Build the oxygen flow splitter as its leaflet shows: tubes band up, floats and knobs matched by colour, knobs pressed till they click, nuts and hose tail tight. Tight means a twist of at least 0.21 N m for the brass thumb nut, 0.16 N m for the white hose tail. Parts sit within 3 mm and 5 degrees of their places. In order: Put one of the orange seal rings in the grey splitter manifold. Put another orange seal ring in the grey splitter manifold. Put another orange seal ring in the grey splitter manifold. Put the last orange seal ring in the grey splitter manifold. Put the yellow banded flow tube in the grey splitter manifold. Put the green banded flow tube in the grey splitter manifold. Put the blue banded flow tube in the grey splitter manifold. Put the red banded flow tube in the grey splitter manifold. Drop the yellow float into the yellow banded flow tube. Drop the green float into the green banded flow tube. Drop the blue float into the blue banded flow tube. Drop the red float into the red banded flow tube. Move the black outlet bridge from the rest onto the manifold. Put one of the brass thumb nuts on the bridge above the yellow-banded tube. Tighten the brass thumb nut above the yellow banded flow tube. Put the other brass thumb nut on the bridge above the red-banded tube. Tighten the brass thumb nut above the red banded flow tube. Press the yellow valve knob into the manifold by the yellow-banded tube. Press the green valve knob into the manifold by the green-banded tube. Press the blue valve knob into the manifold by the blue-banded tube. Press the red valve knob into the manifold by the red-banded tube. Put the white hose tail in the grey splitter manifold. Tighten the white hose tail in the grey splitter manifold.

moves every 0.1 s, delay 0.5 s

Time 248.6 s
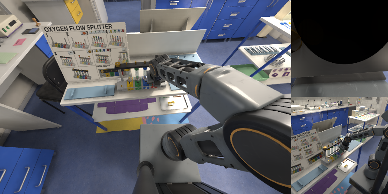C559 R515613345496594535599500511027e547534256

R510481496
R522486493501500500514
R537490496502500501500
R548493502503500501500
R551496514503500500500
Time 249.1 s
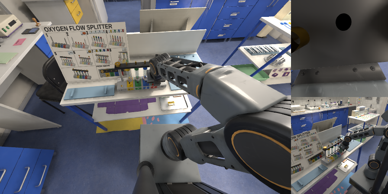C559 R515611345496594535599500511027e547534255

R548498524503500499500
R540499536503500499500
R533499544504500500500
R525499550504501500500
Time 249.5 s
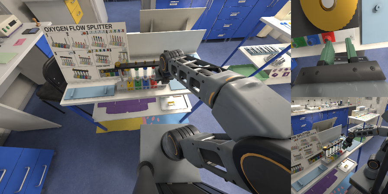C559 R527605344495593537599501511034e548535247

R520500553503501500500
R516500555503500500500
R515500556503500500500
R515500555504500500500
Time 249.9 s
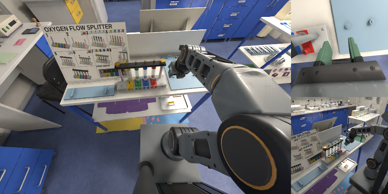C559 R547604357495591542599500512041e542534256

R514501554504500500500
R513503550503500500500
R511505543503500500500
R508507531
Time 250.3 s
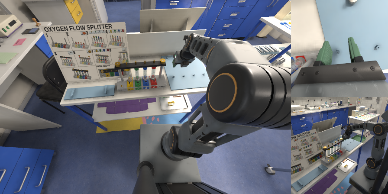C559 R555604380495589545599500511041e545534277

R505507520
R502505510
hold
hold
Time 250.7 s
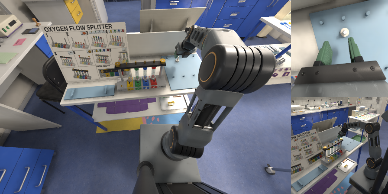C559 R560604398494587548599500511041e547538291

R499507500
R500514500
R500518500
R500516500
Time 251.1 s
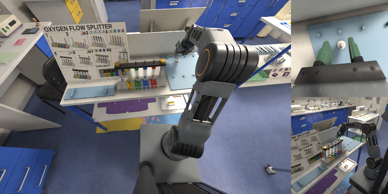C559 R562607405494587549599500511041e549542300

R500515500
R500514500
R500512500
R500510500
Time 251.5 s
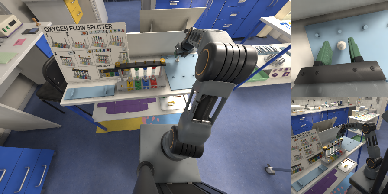C559 R562610405494587550599500511041e549542300

R500506500
hold
hold
R500500500501500500478
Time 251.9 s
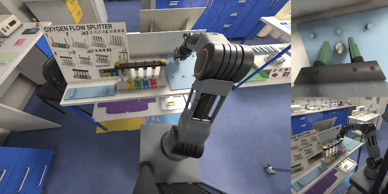C559 R562617405494587550599500511041e550544303

hold
hold
hold
hold
hold
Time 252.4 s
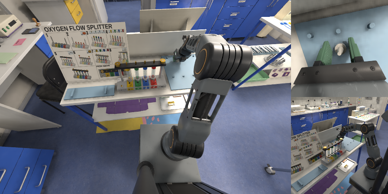C559 R562619405495587550599500511041e550544303

hold
hold
R500492499500500500490
R499484497
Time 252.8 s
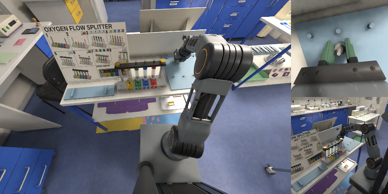C559 R562619405495586550599500511026e550544303

R496480485500499500500
R491482471499497500500
R487483457499496500500
R485485450500495500500
R484487446500495500500
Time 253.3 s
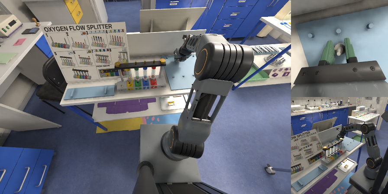C559 R562617405495586551599500511026e550543302

R484488445499495500500
R484488445499495500500
R482488446499495500500
R478488448499495500500
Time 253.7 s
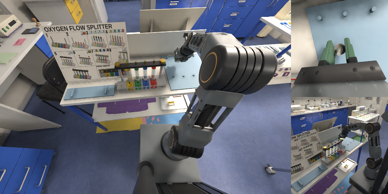C559 R557608389492586550599499516026e546536285

R472489450499495500500
R464491456499494500500
R456494464499494500500
R450496473499494501500
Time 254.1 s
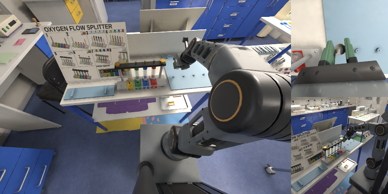C559 R551604369489586550597499522026e543533268

R446497480499495501500
R443499487499495501500
R441500490500495501500
R441500492500495501500
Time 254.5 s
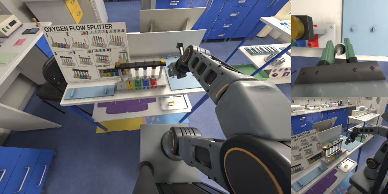C559 R538599349486586549595499530026e542536244

R441500492500495500500
R441501492500495500500
R441502492500495501500
R443504494499495501500
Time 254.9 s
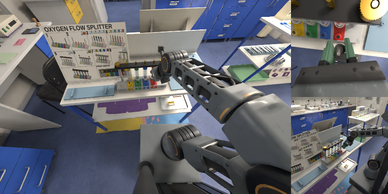C559 R515598341483587547593499536026e551538239

R447508498499495501500
R454515504500496501500
R464520510500497501500
R477520512500498500500
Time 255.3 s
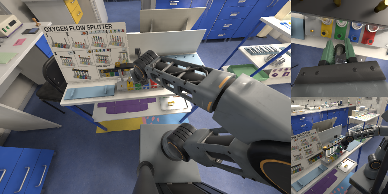C559 R490599338480587546591499542026e554535250

R489516511
R496509506
hold
hold
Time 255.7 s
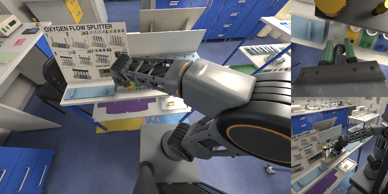C559 R468604339477587544588500548026e542533266

R500500501
R500501501
R500504501501500501500
R500507501501500502500
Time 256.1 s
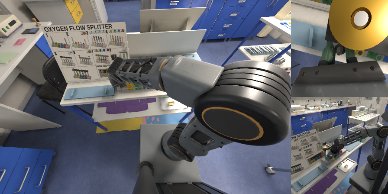C559 R465609342476587544587499549026e537534269

R500507501
R500506500
R500505500
R500504500
R500503500
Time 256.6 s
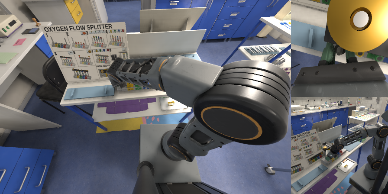C559 R465609342476586544587499549026e537534269

hold
hold
R500501500500505500500
R500501500500511500500
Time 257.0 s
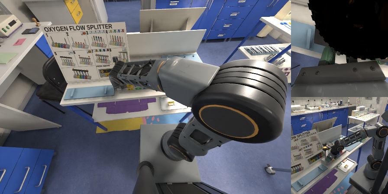C559 R465612343475586545587500549026e536534270

R501501500500518500500
R501501500500524500500
R501501500500527500500
R501501500500527500500
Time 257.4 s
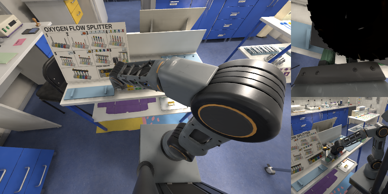C559 R465612343475586545588500548026e536534270

R501501500500527500500
R501501500500527500500
R501501499501527500500
R501501499501527500500
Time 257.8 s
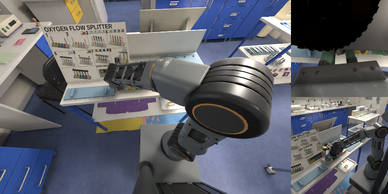C559 R466612343489586550598500521026e534534271

R501501499500524500500
R501501499500519501500
R500501499500511501500
hold
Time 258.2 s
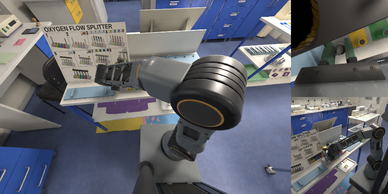C559 R467612343509586551598500482026e528535274

hold
R500500500500500500500
hold
hold
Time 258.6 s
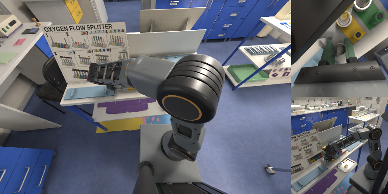C559 R468613343525586546588500452026e521537277

hold
R500500500500500500510
R500500500500500500508
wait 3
R499499500500494500500
R499497500500487499500
R498493499505477498500
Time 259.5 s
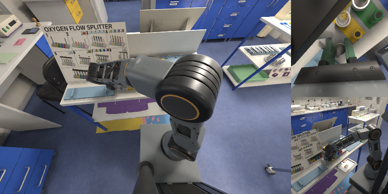C559 R468613343525585546588500452029e521537278

R497489497511468497500
R498489496511463498500
R499493498508462500486
R499497499504463501500
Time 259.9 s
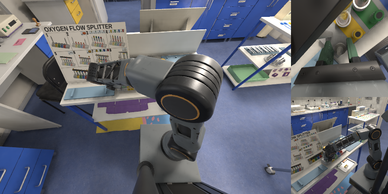C559 R468612343523586546589500454034e522537277

R499499499501465500500
R499500499500470500500
R499500500500475500500
R500500500500480500500
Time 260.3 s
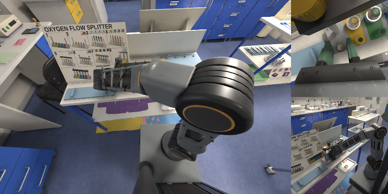C559 R467609342503579562600499495034e531534271

R500500500500483500500
R500501500500485500500
R500501500500486499500
R500501499500486499500
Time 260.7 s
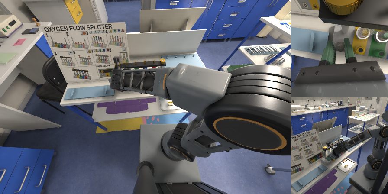C559 R466608341469577557588500548020e542533265

R499501499500486500500
R499501500500487500500
R499500500500489500500
R500500500500493500500
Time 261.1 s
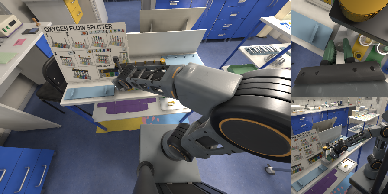C559 R466608341458576549575500566020e543533265

R500500500
R500500500500499500500
hold
hold
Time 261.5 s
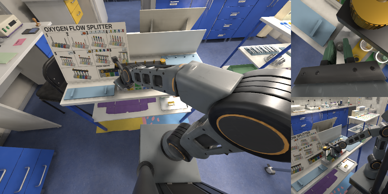C559 R466609341450577540561499579020e542533265

hold
R500500500500500500480
hold
hold
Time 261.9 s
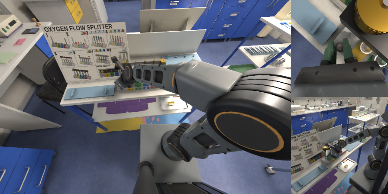C559 R466609341447577536556499583020e542533265

hold
hold
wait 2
R501500499500504500500
R501500500500508500500
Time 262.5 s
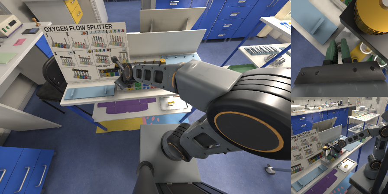C559 R466609341447577536556499583011e542533265

R501500500500513500500
R501500499499516500500
R501500499499517500500
R501501499499518500500
R501501499500521500500
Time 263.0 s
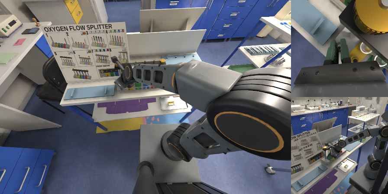C559 R466609341448577537557499582009e542533265

R501501499500524500500
R501501499499530500500
R501500500499537501500
R501500500500543501500
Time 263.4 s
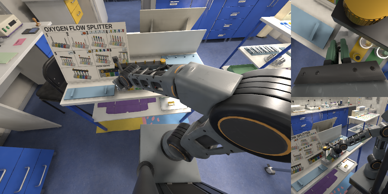C559 R466609341457577548573499568009e543533265

R501500500500547501500
R501500499500549501500
R501501499501550501500
R501501499501550501500
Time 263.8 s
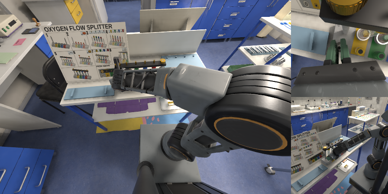C559 R466609341477577560593499538009e540533267

R501501499501550501500
R501501499500550501500
R500501499500549501500
R500501499500544501500
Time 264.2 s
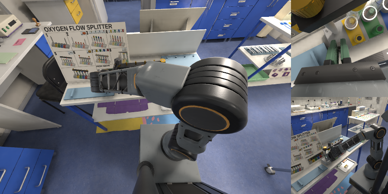C559 R467609341519577562596499472009e526536273

R500501500501536500500
R499501500501522500500
R499501500500509501500
R499501500500502501500
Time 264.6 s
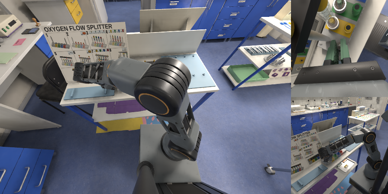C559 R467609341555576534553500415009e509543283

hold
R499501500499500501510
hold
hold
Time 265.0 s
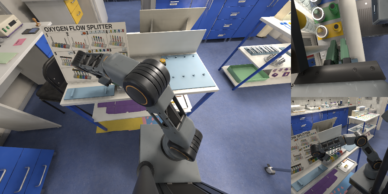C559 R467609341565576502503501400009e502551292

hold
R500500500500499500500
R500500500500492500500
R500500500500483500500
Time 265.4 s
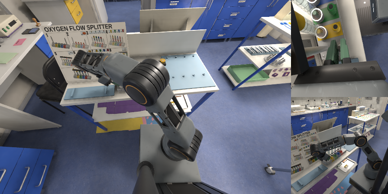C559 R467609341565576501502501400009e502551292

R501500500500470500500
R500500501500458500500
R500499501500452500500
R499499501499450500500
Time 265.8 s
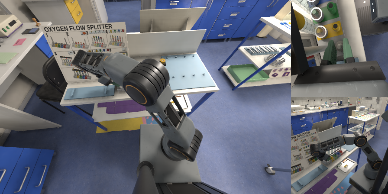C559 R467609341565576502502500400019e502551292

R499500501499450500500
R498500500500450500500
R498499500500451500500
R499499500499451500500
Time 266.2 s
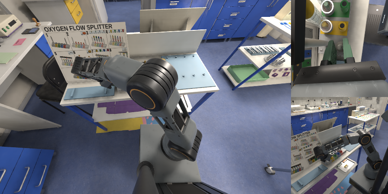C559 R467609341559576527542500409019e507545285

R499500500499453500500
R499500499500456501500
R498500499500461501500
R499499500499468500500
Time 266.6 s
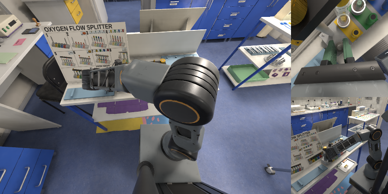C559 R467609341520576562595499470019e527535273

R499500500500474500500
R499500500500478500500
R500499500500481500500
R499499500500482500500
